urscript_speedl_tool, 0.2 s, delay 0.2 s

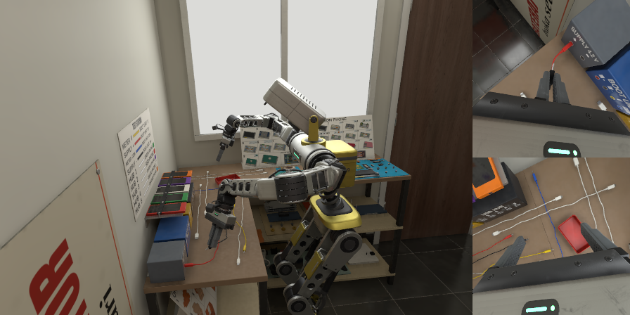R -123 533 1517, -43 90 3, 7 0 100, 110. L -123 641 872, -35 88 -32, -68 0 74, 9. Base. Camera 740, -2 34 94, 100 6 0

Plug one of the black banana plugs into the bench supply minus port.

speedl(in_tool([0.000, 0.000, 0.000, 0.00, 0.00, 0.00]), a=5) # right
rq_move(0) # right
speedl(in_tool([-0.008, 0.029, 0.036, -0.32, 0.00, 0.60]), a=5) # left
rq_move(255) # left
set_base([0.000, 0.000, 0.00])
